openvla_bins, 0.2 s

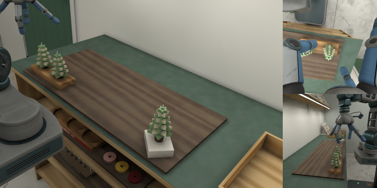R -462 -273 1083, -6 84 54, -19 -54 82, 90, tips 0 -55 157, 124 0 138, 0 54 158, -124 0 138. Base. Camera 639, 6 -84 -54

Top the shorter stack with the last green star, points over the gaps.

done
